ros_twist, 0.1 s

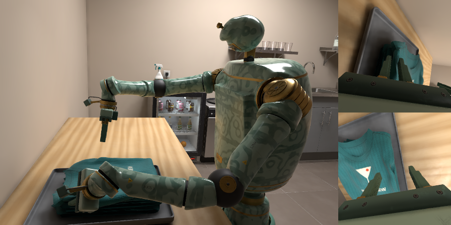R 611 -140 162, 13 14 -98, 2 -99 -14, 70. L 679 161 75, 53 -60 -60, 1 -71 70, 19. Base. Camera 538 872 523, -19 -95 -24, -98 18 5

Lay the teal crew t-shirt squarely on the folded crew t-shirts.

right_twist: {linear: {x: 0.000, y: 0.000, z: 0.000}, angular: {x: 0.00, y: 0.00, z: 0.00}}
right_gripper: {position: 0.070}
left_twist: {linear: {x: -0.004, y: 0.055, z: 0.031}, angular: {x: 0.00, y: 0.00, z: 0.00}}
left_gripper: {position: 0.019}
cmd_vel: {linear: {x: 0.000, y: 0.000}, angular: {z: 0.00}}
